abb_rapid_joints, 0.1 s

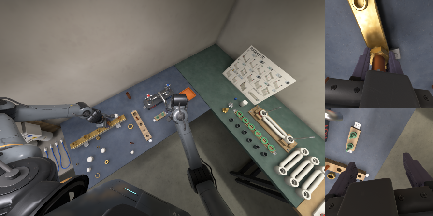R joints 19 -9 -37 84 17 -106 22, 463 33 232, 0 0 -100, 0 -100 0, 94. L joints 46 78 -106 97 -31 -14 -141, 243 492 77, 0 0 -100, 89 45 0, 35. Torso joints 637. Base. Head 22 69. Camera 212 21 944, 34 14 -93, 37 -93 0
T_ROB_R: MoveAbsJ [19.4,-9.4,-37.4,84.1,16.9,-105.7,21.9], vmax, fine, tool0;
T_ROB_R: g_MoveTo 94.0;
T_ROB_L: MoveAbsJ [46.2,77.6,-106.0,96.5,-31.4,-14.0,-140.6], vmax, fine, tool0;
T_ROB_L: g_MoveTo 34.7;
Set_torso [637.2];
Set_base [0.0,0.0,0.0];
Set_head [21.9,68.7];

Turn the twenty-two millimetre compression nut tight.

T_ROB_L: MoveAbsJ [46.1,77.7,-106.0,96.5,-31.3,-14.0,-140.3], vmax, fine, tool0;
T_ROB_L: g_MoveTo 49.7;
Set_head [22.0,68.7];
